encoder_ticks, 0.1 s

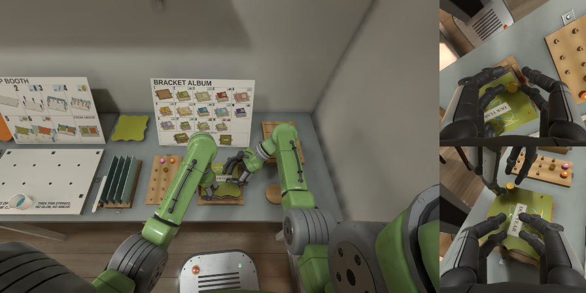R joints 7 -25 79 31 87 -127 25, 421 -75 78, -17 68 -71, 97 25 1, 20, tips 19 -18 147, 18 18 147, -18 19 147, -18 -19 147. L joints -29 -25 66 62 56 -145 -39, 377 37 71, -11 8 -99, 58 81 0, 28, tips 18 22 146, 18 -22 146, -18 -22 146, -18 23 147. Torso joints 753. Base. Head -5 57. Camera 100 -6 787, 54 -5 -84, -9 -100 0
2131,1763,2950,2398,3036,608,2334,20,19,-18,147,18,18,147,-18,19,147,-18,-19,147,1716,1760,2803,2757,2690,401,1600,28,18,22,146,18,-22,146,-18,-22,146,-18,23,147,753,0,0,2048,1990,2696

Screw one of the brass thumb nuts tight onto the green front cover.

2131,1764,2942,2397,3032,613,2328,20,19,-18,147,18,18,146,-18,22,148,-18,-25,149,1733,1729,2876,2689,2688,464,1884,28,18,22,146,18,-22,146,-18,-23,147,-18,23,147,753,0,0,2048,1991,2696
